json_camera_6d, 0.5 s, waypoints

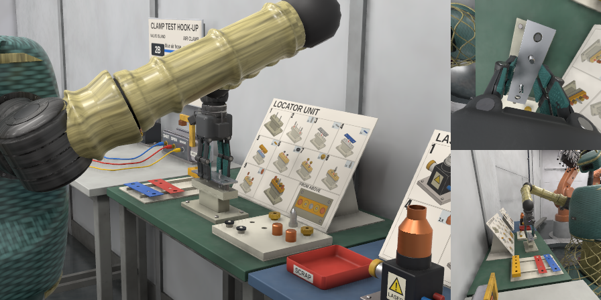R -29 53 1680, -1 98 21, 85 -10 52, 44. Camera 520, 0 -98 -21
{"arm": {"position": [-0.029, 0.053, 1.680], "rotation": [-0.531, -0.180, 0.828, 0.847, -0.102, 0.521], "gripper": 0.044}}

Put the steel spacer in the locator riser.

{"arm": {"position": [-0.029, 0.072, 1.684], "rotation": [-0.530, -0.181, 0.828, 0.848, -0.108, 0.519], "gripper": 0.034}}
